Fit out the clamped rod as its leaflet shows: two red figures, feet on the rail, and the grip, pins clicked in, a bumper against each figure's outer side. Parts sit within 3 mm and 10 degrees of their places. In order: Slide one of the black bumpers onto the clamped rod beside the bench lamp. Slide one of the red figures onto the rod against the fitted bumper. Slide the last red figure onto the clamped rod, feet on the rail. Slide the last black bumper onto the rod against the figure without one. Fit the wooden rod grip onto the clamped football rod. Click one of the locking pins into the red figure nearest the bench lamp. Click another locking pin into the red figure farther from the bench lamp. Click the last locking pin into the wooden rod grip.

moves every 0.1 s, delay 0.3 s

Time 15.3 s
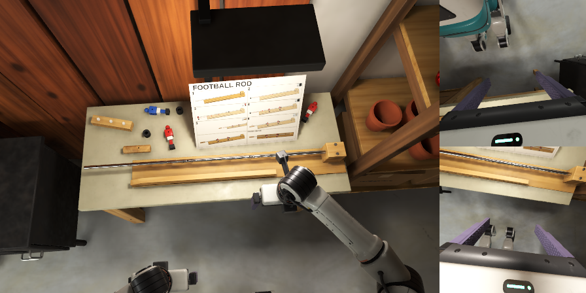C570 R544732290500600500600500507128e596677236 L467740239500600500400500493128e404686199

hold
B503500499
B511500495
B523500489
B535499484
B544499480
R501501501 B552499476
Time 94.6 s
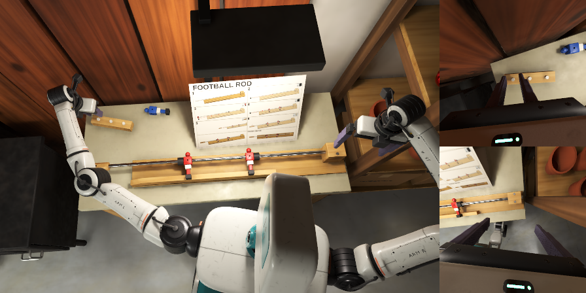C570 R611732334500600500598500481128e645681268 L375787391503597524599500490035e404734307

L500508500
L500503500
hold
hold
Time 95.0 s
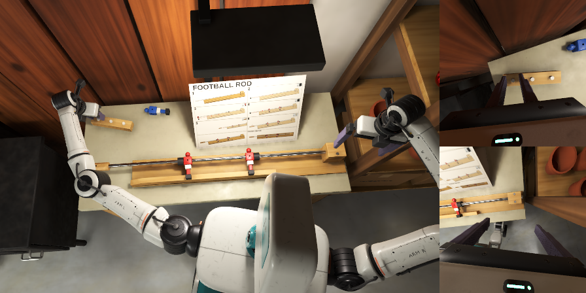C570 R611732334500600500598500481128e645681268 L375795390503597524599500490035e404736306

L500500500500500501466
hold
L500500500500500500500
hold
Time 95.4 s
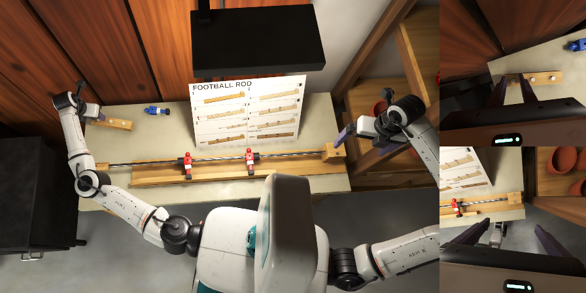C570 R611732334500600500598500481128e645681268 L375796390502597524599500490035e404737306

hold
hold
L500498500
L500492500
L500486500
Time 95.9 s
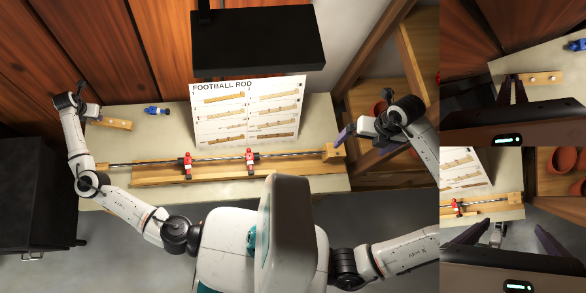C570 R611732334500600500598500481128e645681268 L375796390502597524599500490011e404737306

L500481500
L500479500
L500480500
L500484500
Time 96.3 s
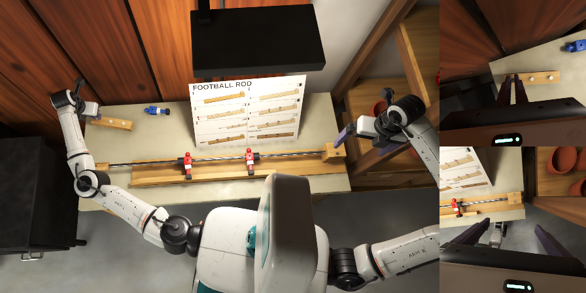C570 R611732334500600500598500481128e645681268 L375791390502597524599500490011e404736306

L500491500
L500497500
hold
hold
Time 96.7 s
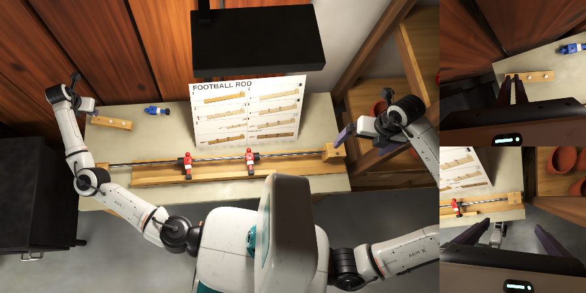C570 R611732334500600500598500481128e645681268 L375784390502597524599500490011e404733307

L506487499500502500500
L514475497500504499500
L531479491500508500500
L549490486500512500500
L558496483499514499500
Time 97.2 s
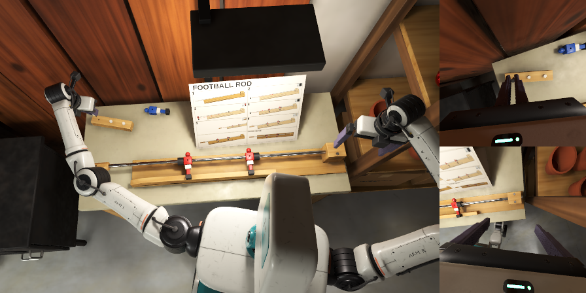C570 R611732334500600500598500481128e645681268 L376781390502597524599500488011e404733307

L560497483499515498500
L560498483499516498500
L559499483499516499500
L559499484499515499500
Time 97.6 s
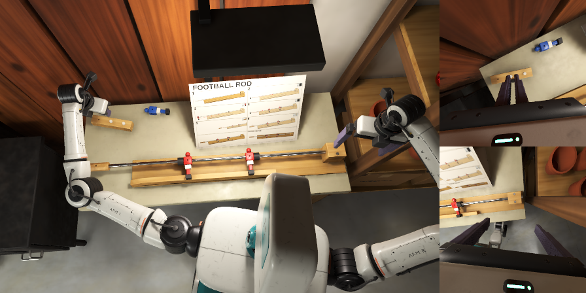C570 R611732334500600500598500481128e645681268 L394775385505597524596501473011e400732298

L560498484499515498500
L560498483500515498500
L560498483500515499500
L560498484499516499500e505502515
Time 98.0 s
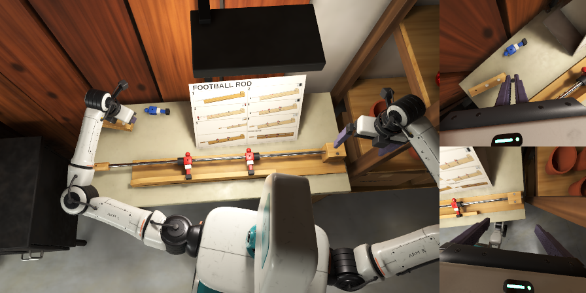C570 R611732334500600500598500481128e645681268 L420774378510597521588501452011e398731293

L560498484499516499500e507502519
L559498483500515499500e510503522
L558498483500515499500e513504526
L558498483499515499500e517504530
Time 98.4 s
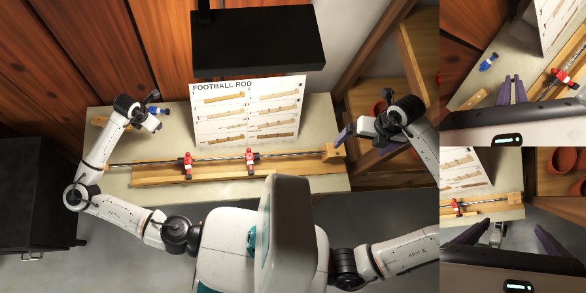C570 R611732334500600500598500481128e645681268 L446773370516597518574501433011e399732297

L559498483499515499500e522504534
L559498483500515499500e524504534
L558498484500515500500e529502536
L557497484500515500500
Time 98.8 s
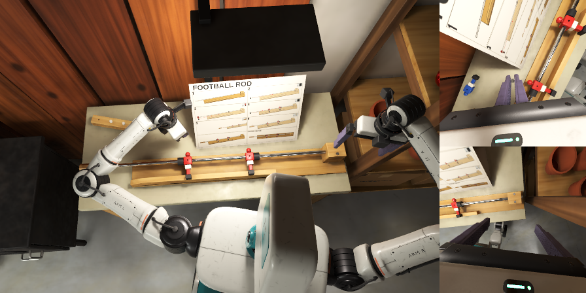C570 R611732334500600500598500481128e645681268 L472772363520597514557500418011e405734308

L558497483500515499500
L558498483500515499500
L557498484500515499500
L554499484500514499500
